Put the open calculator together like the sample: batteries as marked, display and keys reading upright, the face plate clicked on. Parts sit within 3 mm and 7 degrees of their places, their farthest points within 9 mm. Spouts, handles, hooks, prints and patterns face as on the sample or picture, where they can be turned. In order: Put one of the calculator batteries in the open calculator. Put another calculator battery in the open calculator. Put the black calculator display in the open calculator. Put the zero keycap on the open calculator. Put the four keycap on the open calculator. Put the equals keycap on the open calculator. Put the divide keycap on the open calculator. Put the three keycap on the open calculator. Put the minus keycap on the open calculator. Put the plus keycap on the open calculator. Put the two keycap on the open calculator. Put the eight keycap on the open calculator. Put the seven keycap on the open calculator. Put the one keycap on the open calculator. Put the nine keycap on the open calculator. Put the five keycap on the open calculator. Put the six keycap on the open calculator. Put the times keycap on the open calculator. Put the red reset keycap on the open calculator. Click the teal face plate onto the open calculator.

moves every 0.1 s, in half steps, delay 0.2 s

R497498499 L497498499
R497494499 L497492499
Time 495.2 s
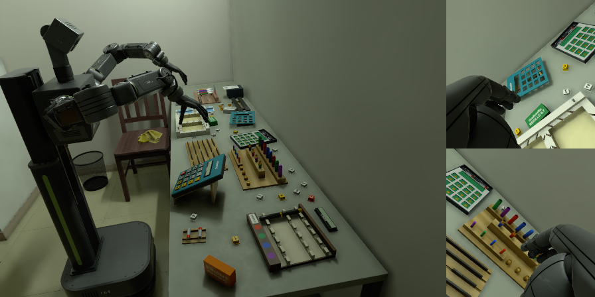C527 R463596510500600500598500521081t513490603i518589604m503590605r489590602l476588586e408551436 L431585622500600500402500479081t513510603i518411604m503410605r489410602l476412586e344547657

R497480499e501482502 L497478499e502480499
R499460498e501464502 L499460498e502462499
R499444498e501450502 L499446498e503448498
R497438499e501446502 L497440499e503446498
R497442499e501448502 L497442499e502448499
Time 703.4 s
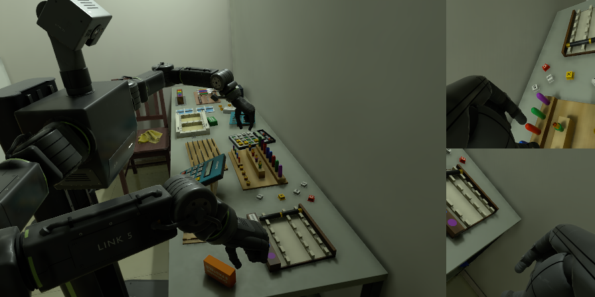C527 R505602339500600500593500537014t513521605i513558606m506536562r492533555l482533550e418555295 L515602498500600500412500548013t512479604i513443606m506464562r492466555l482468550e432559551

hold
hold
hold
hold
L511510487500484500500t500501500i500498500
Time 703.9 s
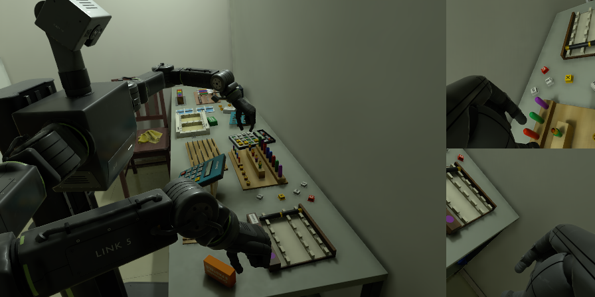C527 R505602339500600500593500537014t513521605i513558606m506536562r492533555l482533550e418555295 L515603498500600499412500548013t512479604i513443606m506464562r492466555l482468550e432559550

L524524474500468500500
L539540460500454500500
L552550451500450500500
L560556444499450498500
L562558440501450497500
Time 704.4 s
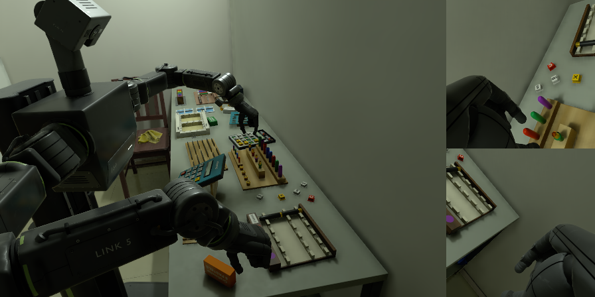C527 R505602339500600500593500537014t513521605i513558606m506536562r492533555l482533550e418555295 L519607493500600500405500531015t512480604i513441606m506464562r492466555l482468550e441560548

L561560438501450497500
L561560438502450499500
L561560438500450500500
L562560440502450499500e592534415
L562560440502448499500e588530406
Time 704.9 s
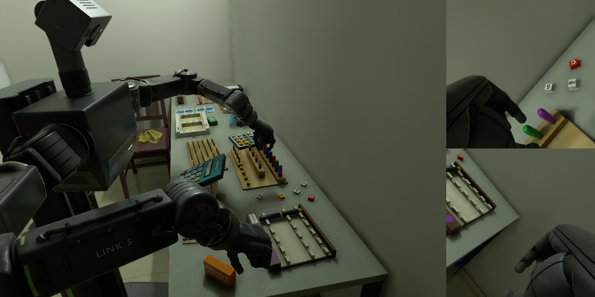C527 R505602338500600500593500537014t513521605i513558606m506536562r492533555l482533550e418555295 L533620481500600500400500495015t512480604i513441606m506464562r492466555l482468550e462567535

L562560440502448499500e583526397
L561560438499450498500e580516388
L560560441501450497500e573508380
L556556446502450499500e566500372
L550550452502450499500e554498372
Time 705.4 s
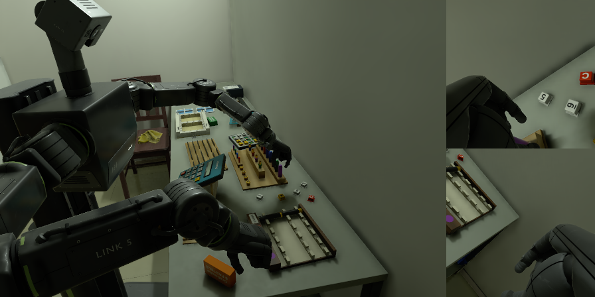C527 R505602338500600500593500537014t513521605i513558606m506536562r492533555l482533550e418555295 L548634466499600499410499456015t512480604i513441606m506464562r492466555l482468550e479571513

L537546464502450499500e542498379
L523542477501452497500e529502397
L512528488501466497500e516504430
hold
L498502501500494500500
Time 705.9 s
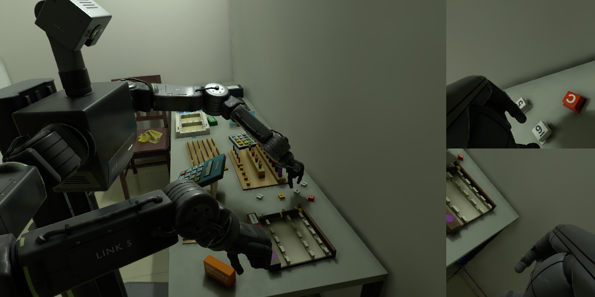C527 R505602338500600500593500537014t513521605i513558606m506536562r492533555l482533550e417555295 L555644459500600500429500429015t512480604i513441606m506464562r492466555l482468550e487571490

hold
hold
L498498501
L501506506
L507520517500496500500
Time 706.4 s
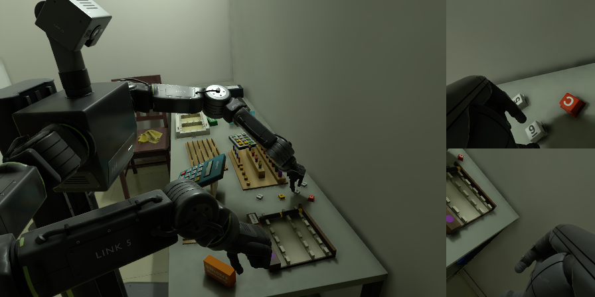C527 R505602338500600500593500537014t513521605i513558606m506536562r492533555l482533550e417555295 L556645459500600500433500426015t512480604i513441606m506464562r492466555l482468550e488571489

L509530523
L506532518
L501526509t501495500i500506500
L499516503
Lt500496500i500506500
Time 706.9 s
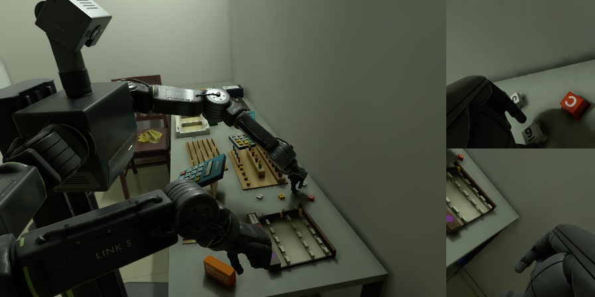C527 R505602338500600500593500537014t513521605i513558606m506536562r492533555l482533550e417555295 L557651461500600500434500425012t513478604i513443606m506464562r492466555l482468550e487575488

Lt500497500i500506500
Lt499497500i500506500
Lt500499500i500503499
Lt500495498i501506497m500500499r500500499l501499499
Lt501494498m500500497r500500498l501499498
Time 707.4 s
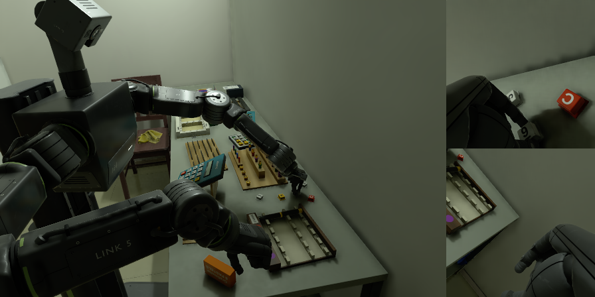C527 R505602338500600500593500537014t513521605i513558606m506536562r492533555l482533550e417555295 L557651461500600500434500425007t512476605i513448606m506464562r492466555l482468550e487576487

L498496504t501492498i501507498
L498474513499502498500i501506499m500500497r500500497l500500498
L500446528499504498500m500500497l500500498
L502424555499508498500t501494499r500500498e496448563
L504412581497510499500e488442582
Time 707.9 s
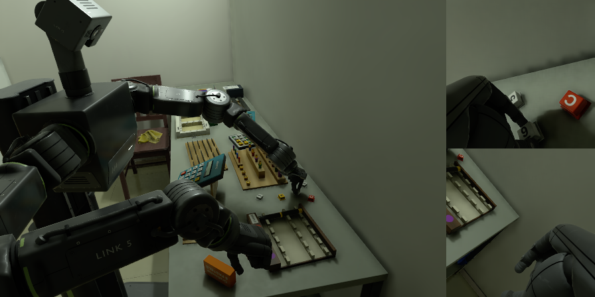C527 R505602338500600500593500537014t513521605i513558606m506536562r492533555l482533550e417555295 L558648463500600500433500425006t513475604i513448606m506463558r492466552l482467547e487574490

L505410599497512499500i501507498m500500498r500499499l500499499e476442593
L505412606496514498500e467446597
L503416610496514498500e460452593
L498424615498514497500e455462589
L491438622499514498500e447472587
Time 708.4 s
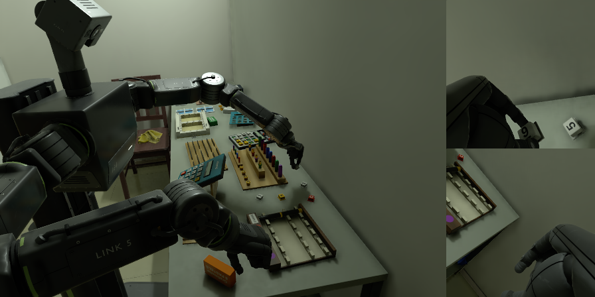C527 R505602338500600500593500537014t513521605i513558606m506536562r492533555l482533550e417555295 L559630482502600498427500432006t513475604i513449606m506463556r492466550l482466545e482561510

L483454629499514498500e440480587
L475474634497514499500e435490583
Re503494501 L470488634496514498500e432496578
L466498634496514498500e430498570
L465500633499514498500e432502561
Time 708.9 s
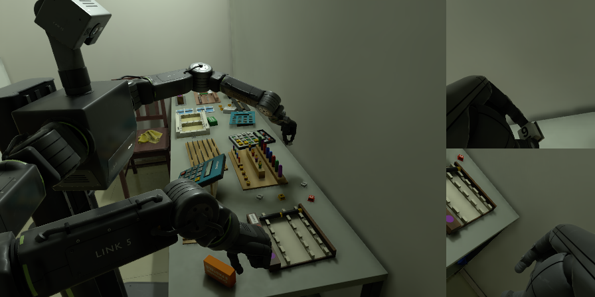C527 R505602338500600500593500537014t513521605i513558606m506536562r492533555l482533550e417554295 L555621512503600496420500441006t513475604i513449606m506463556r492466550l482466545e469557528

L463498634499514498500
L463498634499512498500
L463502634498512497500
L459510631498514497500
L453524625499514498500
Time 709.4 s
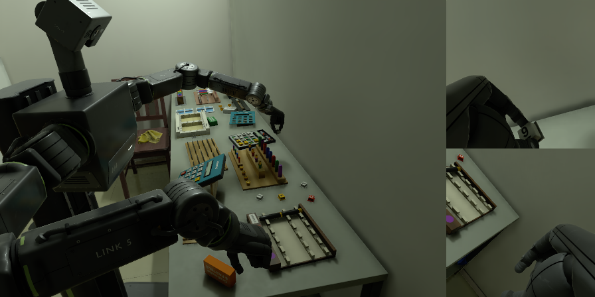C527 R505602338500600500593500537014t513521605i513558606m506536562r492533555l482533550e418555295 L549621537504600494415500448006t513475604i513449606m506463556r492466550l482466545e455558541

L448536619497514499500
L441552612497514499500
L437560605498514497500
L437564598498514497500
L441564589499514498500
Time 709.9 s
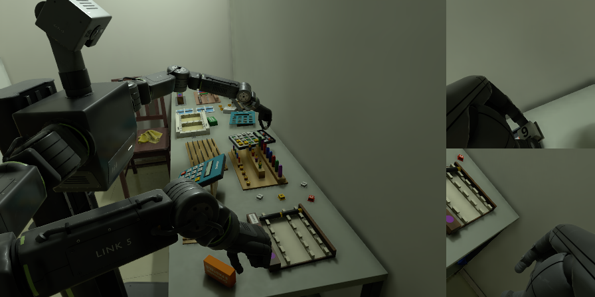C527 R505602339500600500593500537014t513521605i513558606m506536562r492533555l482533550e418555295 L538629562504600491409500458006t513475604i513449606m506463556r492466550l482466545e445563546

L452560572499514498500
L465554551499512498500
L480538528499508498500
hold
hold
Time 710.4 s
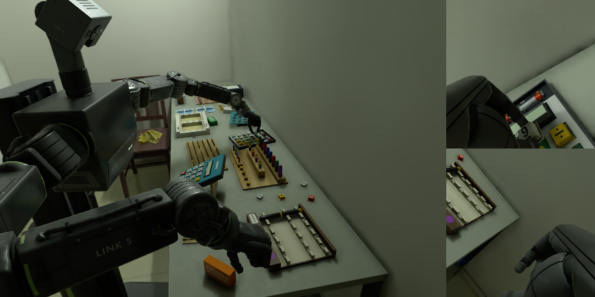C527 R505602339500600500593500537014t513521605i513558606m506536562r492533555l482533550e418555295 L529642577504599489406500466006t513475604i513449606m506463556r492466550l482466545e443569546

hold
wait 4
L498498497
hold
L498498497
hold
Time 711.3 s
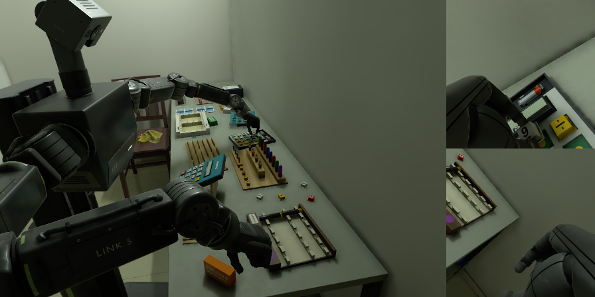C527 R505602339500600500593500537014t513521605i513558606m506536562r492533555l482533550e418555295 L529643577504599489406500467006t513475604i513449606m506463556r492466550l482466545e443570546

hold
hold
L496508498500502500500
L495518499
L495524499
L497522499t501495499i501505499r500499499
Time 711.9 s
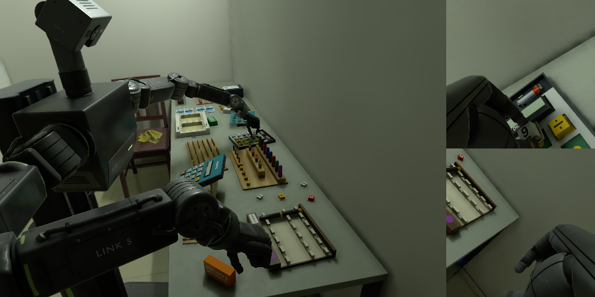C527 R505602339500600500593500537014t513521605i513558606m506536562r492533555l482533550e418555295 L529644577504599489406500467006t513475604i513449606m506463556r492466550l482466545e444570546

L497516499t500498500i500502500r500500499
L498510501t500501500i500499500r500501500
L497504502t500501500i500499500r500501501
Lt500502500i500498500
Lt500503500i500498500
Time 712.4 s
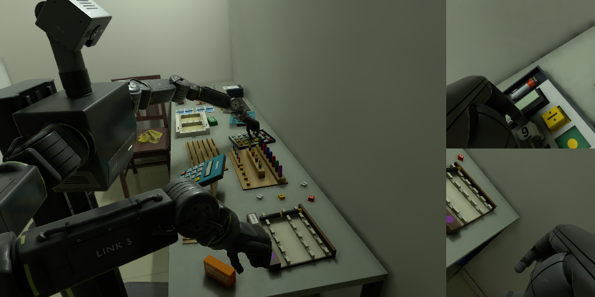C527 R505602339500600500593500537014t513521605i513558606m506536562r492533555l482533550e418555295 L528648577504599489405500467009t513477605i513447606m506463556r492466550l482466545e445573545

Li500497500
Lt500501500i500497500m500500502r500500502l500500501
Lt500499500m500500504
hold
L501494497m500500504r500500502l500500501
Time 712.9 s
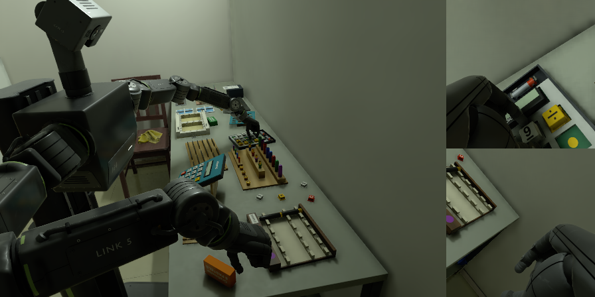C527 R505602339500600500593500537014t513521605i513558606m506536562r492533555l482533550e418555295 L528648577504599489405500467012t513478605i513444606m506463558r492466552l482466546e445573545

L502472487500498500500l500500501e497474507
L507446473500496500500t500501500i500499500l500500501
L515422447501492502500t500503500i500497500m499500502r500500502l500501503
L523414421503490501500
L531410403504488502500
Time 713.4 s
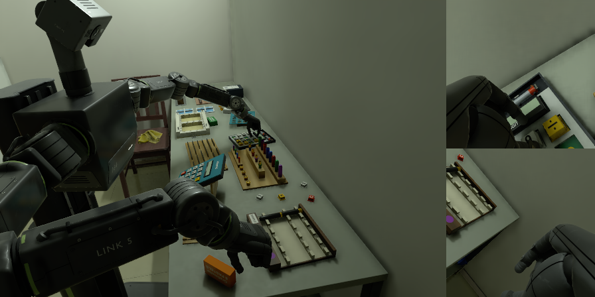C527 R505602339500600500593500537014t513521605i513558606m506536562r492533555l482533550e418555295 L530641573504599490406500465013t513479605i513442606m506464561r492466554l482466548e443567546

L535412395503488501500
L537422390503486501500t500501500
L538436384503486501500
L541454378503488501500
L543472372503488501500
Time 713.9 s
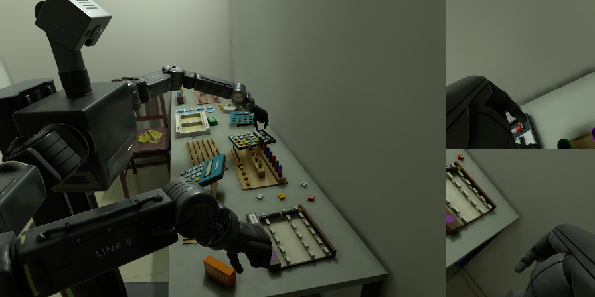C527 R505602339500600500593500537014t513521605i513558606m506536562r492533555l482533550e418555295 L537624551504600492410500457016t513481605i513440606m505464563r492466555l482467550e442560547

L545486369503488501500e571488463
L544494367503488501500e580486455
L544498367504488502500
L544500367502488503500
L544502367501488502500
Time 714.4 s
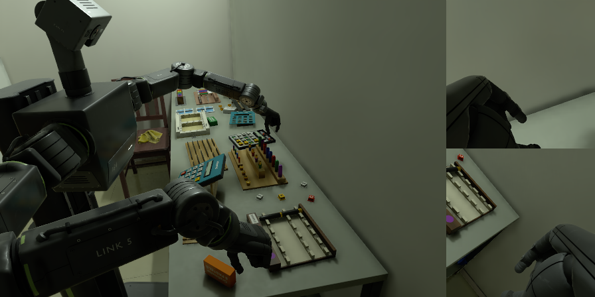C527 R505602339500600500593500537014t513521605i513558606m506536562r492533555l482533550e418555295 L548621521503600496414500448017t513481605i513440606m505464563r492466555l482467550e456557540

L542508368501488502500
L542522371503488501500e586508410
L542536375503488501500e585514401
L539556382503488501500
L536568388503488501500
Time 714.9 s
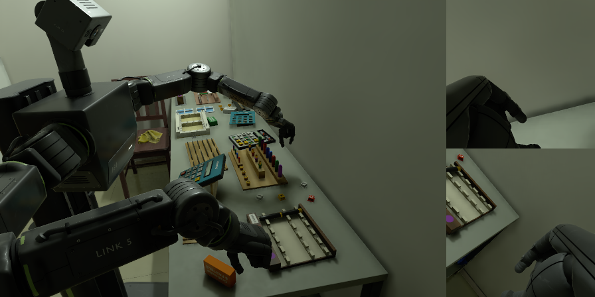C527 R505602338500600500593500537014t513521605i513558606m506536562r492533555l482533550e418555295 L557625493502600498420500441017t513481605i513440606m505463563r492466555l482467550e474558522

L531576396503488501500
L530576405503488501500
L522572424501488502500
L517564446501488502500
L508542470
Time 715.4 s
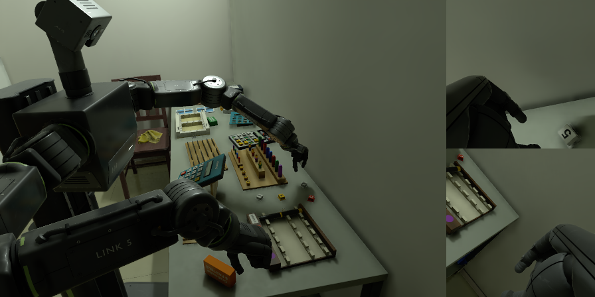C527 R505602338500600500593500537014t513521605i513558606m506536562r492533555l482533550e417555295 L564639474500600499425500434017t513481605i513440606m505463563r492466555l482467550e486569499

hold
hold
hold
hold
hold
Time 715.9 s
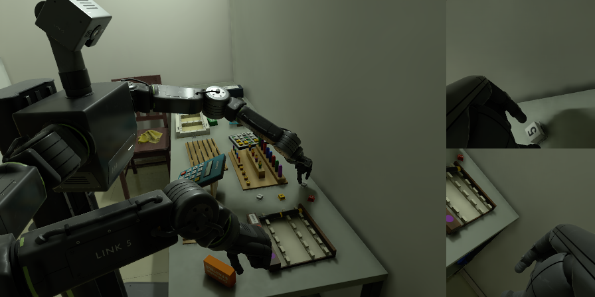C527 R505602338500600500593500537014t513521605i513558606m506536562r492533555l482533550e417555295 L565645470500600500427500432017t513481605i513440606m505463563r492466555l482467550e487573492

hold
hold
L497500507
hold
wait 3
L504512511
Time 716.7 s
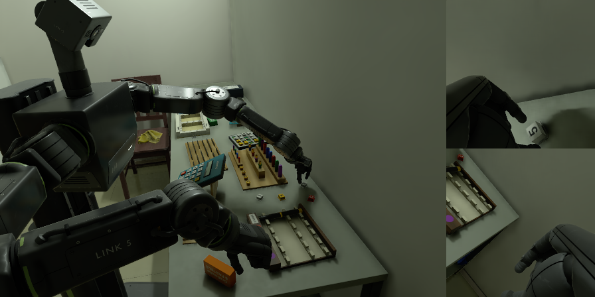C527 R505602338500600500593500537014t513521605i513558606m506536562r492533555l482533550e417555295 L565645471500600500427500432017t513481605i513440606m505463563r492466555l482467550e487573492

L508526518
L507532517
L503530510t500496500i499505500
L499520503t500494500i500507500
L498512501t500494500i500508500
Lt500495500i501508499
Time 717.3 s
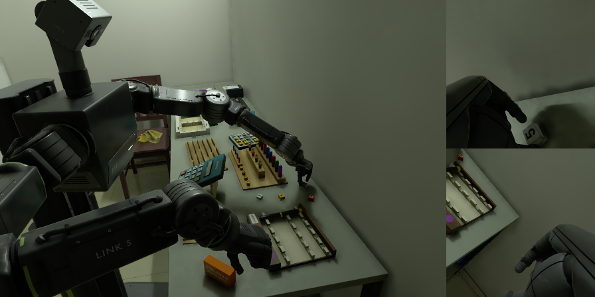C527 R505602338500600500593500537014t513521605i513558606m506536562r492533555l482533550e417555295 L567650473500600500427500432014t513480605i513442606m505464563r492466555l482467550e486577490

Lt500499500i500504499
Lt501494498i501507498m500500499r500500499
Lt501492498i501507498m500500497r500500497l501500498
Lt501491498i501508498
Lm500500497
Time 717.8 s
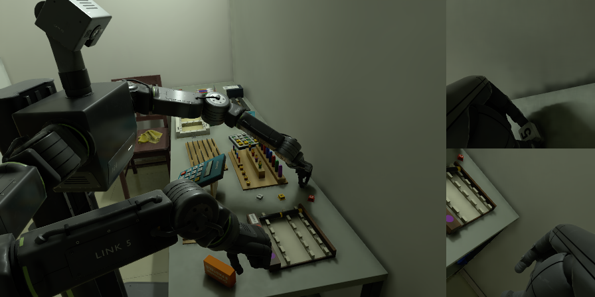C527 R505602338500600500593500537014t513521605i513558606m506536562r492533555l482533550e417555295 L567651473500600500427500432008t513476605i513448606m505463562r492466554l482467549e486578489

L493482504500502500500m500500497r500500498l500500498e504480507
L487456505500510500500r500500498e499462538
L474426511500522500500e495436570
L455404515500534500500m500500498r499499498l500499498e480426603
L439392522500544500500
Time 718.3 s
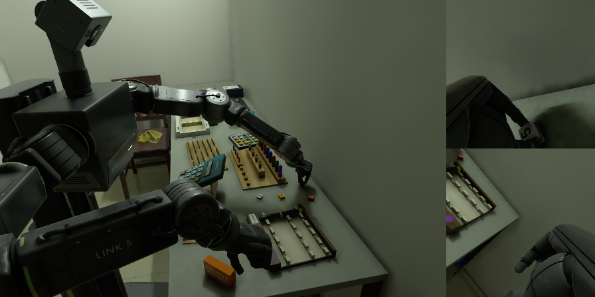C527 R505602338500600500593500537014t513521605i513558606m506536562r492533555l482533550e417555295 L566647473500600500425500434008t513476605i513449606m505463558r492466551l482467547e486572495

L429388528500548500500
L426398544498548501500
L425416565499548503500
L430442590499548503500e406468616
L435466610500550500500e400478606
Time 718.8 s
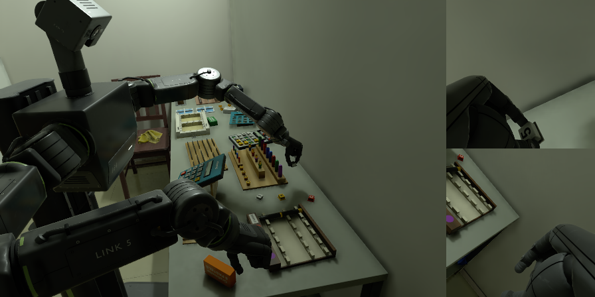C527 R505602338500600500593500537014t513521605i513558606m506536562r492533555l482533550e417555295 L553626479501600500408501460008t513476605i513449606m505463556r491465550l482466545e475557521

L441484621500550500500e394490596
L443492624498550501500e394506584
Re503500501 L447494618498548501500e399512569
L450494608500548500500e412512552
L461494584500540500500e432506534
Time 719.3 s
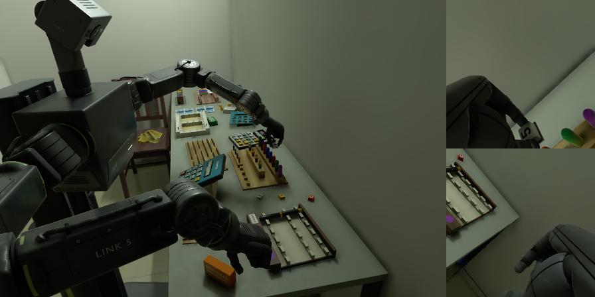C527 R505602338500600500593500537014t513521605i513558606m506536562r492533555l482533550e418554295 L540620502500600500400500496008t513476605i513449606m505463556r491465550l482466545e453556542

L477494548
L491496520
hold
hold
hold
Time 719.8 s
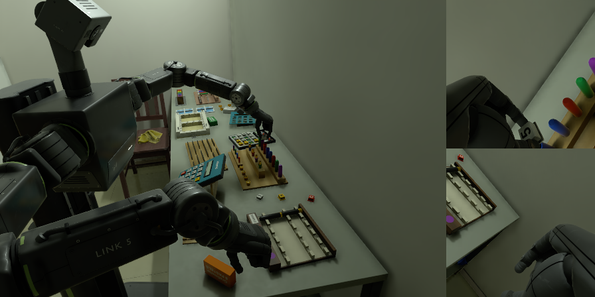C527 R505602339500600500593500537014t513521605i513558606m506536562r492533555l482533550e418555295 L535619516500600500401500517008t513476605i513449606m505463556r491465550l482466545e444557546

hold
hold
hold
L498500497
hold
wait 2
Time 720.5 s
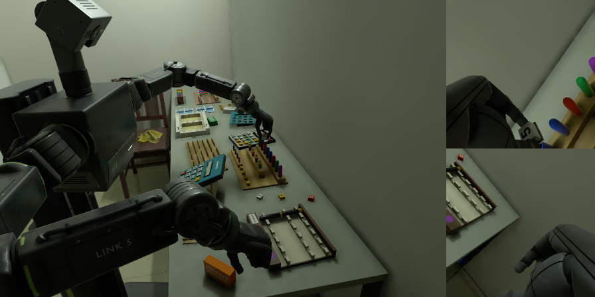C527 R505602338500600500593500537014t513521605i513558606m506536562r492533555l482533550e418555295 L535620515500600500401500517008t513476605i513449606m505463556r491465550l482466545e444557546

hold
B499503498
B496513492
L497498502 B492528483
B488542475
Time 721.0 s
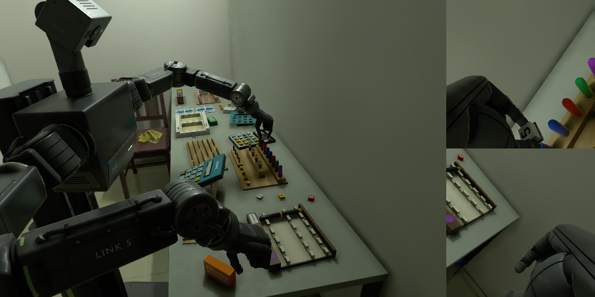C527 R504602338500600500593500536014t513521605i513558606m506536562r492533555l482533550e416555296 L535619515500600500402500517008t513476605i513449606m505463556r491465550l482466545e445557548

B485551470
B484557466
B484559464
B484557466
B486550470
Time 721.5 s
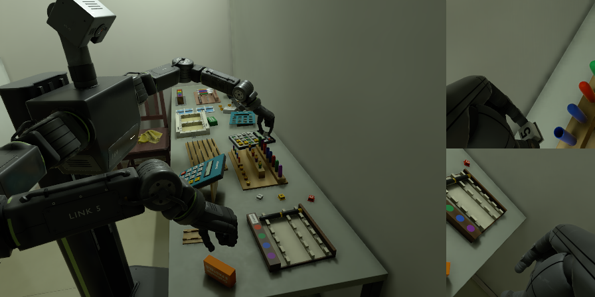C527 R489602355500600500597500526014t513521605i513558606m506536562r492533555l482533550e397555322 L539619527500600500404500528008t513476605i513449606m505463556r491465550l482466545e453557568

B489539476
B493526484
B496512493
hold
hold
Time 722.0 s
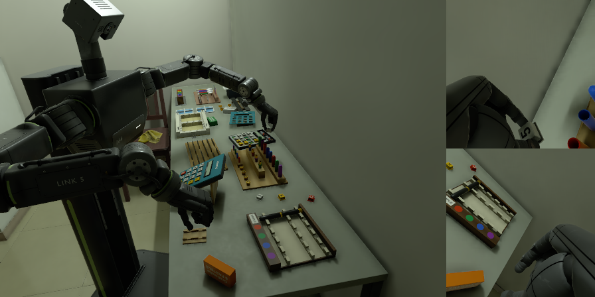C527 R480602367500600500598500518014t513521605i513558606m506536562r492533555l482533550e385555340 L543620535500600500407500535008t513476605i513449606m505463556r491465550l482466545e460556582

hold
hold
hold
hold
hold
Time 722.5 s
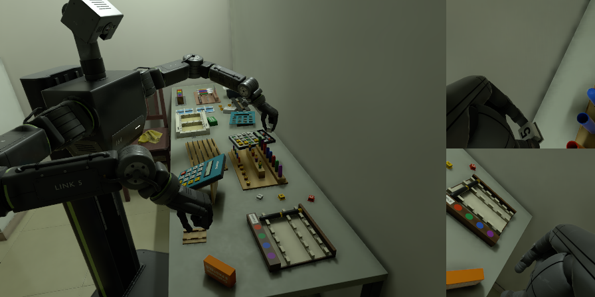C527 R480602366500600500598500518014t513521605i513558606m506536562r492533555l482533550e385555340 L542620534500600500406500535008t513476605i513449606m505463556r491465550l482466545e460557581

hold
L485508525498516501500
L471518557497532502500
L455528589495544503500
L448532608494548501500
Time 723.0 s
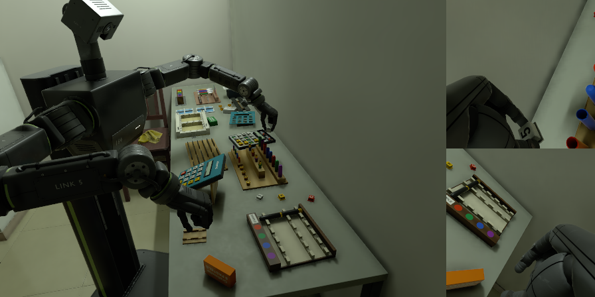C527 R480602366500600500598500518014t513521605i513558606m506536562r492533555l482533550e385555340 L540621537499600499409499542008t513476605i513449606m505463556r491465550l482466545e457557583

L444536617494548501500
L441538621495550503500
L441540621496550505500
L442544618496550505500
L444548610495550503500
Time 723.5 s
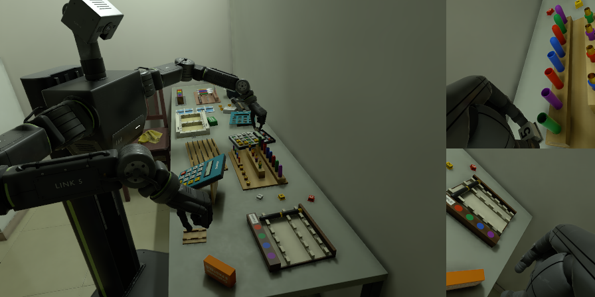C527 R479602366500600500598500518014t513521605i513558606m506536562r492533555l482533550e385555340 L529629561495600496430499571008t513476605i513449606m505463556r491465550l482466545e447561589

L450552600495550503500
L461554579498550504500
L473552556499548505500
L485538530499534503500
hold
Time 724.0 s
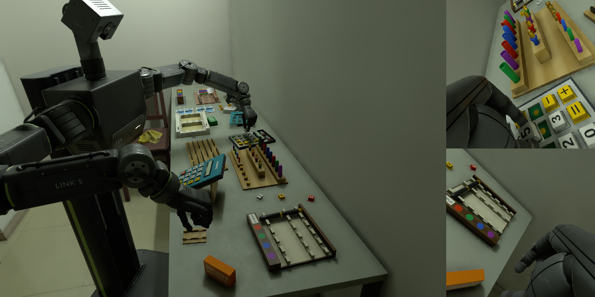C527 R479602366500600500598500518014t513521605i513558606m506536562r492533555l482533550e385555340 L519640581491599495459500591008t513476605i513449606m505463556r491465550l482466545e453565585

hold
hold
L497498499
hold
L501504497497502499500
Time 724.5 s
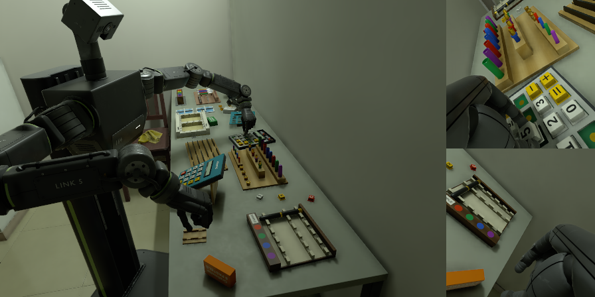C527 R479602366500600500598500518014t513521605i513558606m506536562r492533555l482533550e385555340 L519643583490599496466500594008t513476605i513449606m505463556r491465550l482466545e457568583

L502516492492504498500
L502522492491504496500
L501524495
L501520497t500496499i500504499e510524489
L500514500t499500500i500501500e508524493
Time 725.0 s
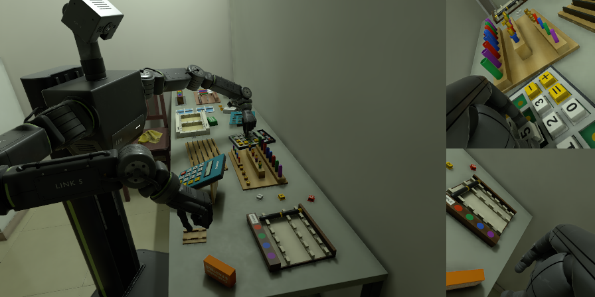C527 R480602366500600500598500518014t513521605i513558606m506536562r492533555l482533550e385555340 L519646582491599492468505595008t513476605i513449606m505463556r491465550l482466545e459571581

L500508500500500500500t500501500i500499500
Lt500502500i500498500
Li500498500
Lt501503500i500497500
Lt501505500i500495500m500500502r500500502l500500501
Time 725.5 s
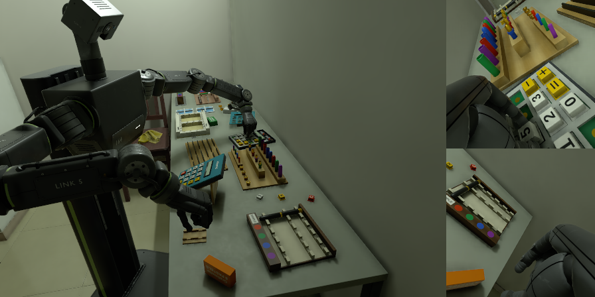C527 R479602366500600500598500518014t513521605i513558606m506536562r492533555l482533550e385555340 L520648582491599492468505595011t512478605i513446606m505463556r491465550l482466545e460573580

Li500496499m500499503r500501504l500500502
Lt500505500m500499503l500500502
L498488501t500505500i500500499m500500502r500500504l501502503
L497458499t500505500m500500502r500500502
L498424492t500508500i500498500l501501502
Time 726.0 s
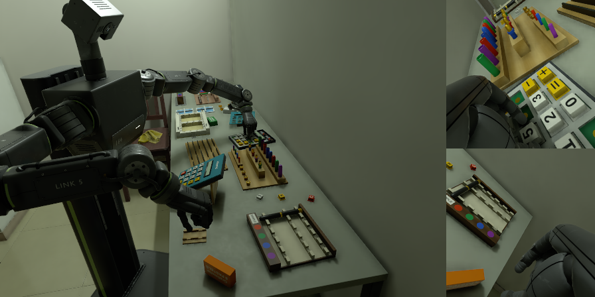C527 R480602366500600500598500518014t513521605i513558606m506536562r492533555l482533550e385555340 L520648582491599492468505595014t513479604i513442605m505462559r491466554l482466547e460573580

L498396473t500503500m500500502r500500501
L499392447t500498500l500500501
L499416412
L501448383m500501501
L501476365
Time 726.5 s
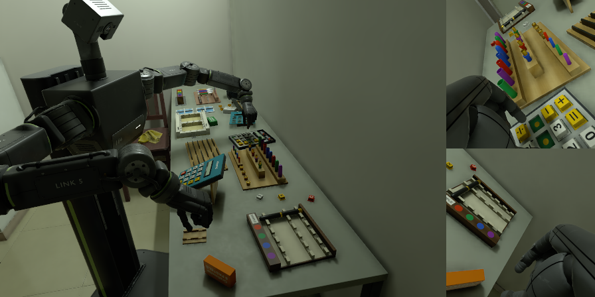C527 R479602366500600500598500518014t513521605i513558606m506536562r492533555l482533550e385555340 L520630575491599492468504595019t513483604i513440605m505463562r492466556l482467550e451564587

L501490360498498501500
L500498363498492501500
L498500375499484498500
L498500392499470498500
L498500406501460497500
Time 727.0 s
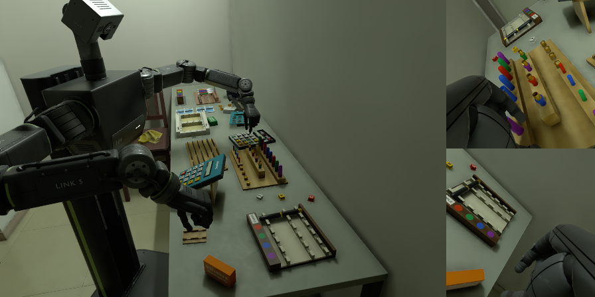C527 R480602366500600500598500518014t513521605i513558606m506536562r492533555l482533550e385555340 L520627546491599493464504593017t513482604i513440605m505464562r492466556l482467550e449563587

L497500413501452497500
L498500415501450497500
L498500415501450497500e513494495
L498500415499450498500e524496490
L499498417501450497500e532496483
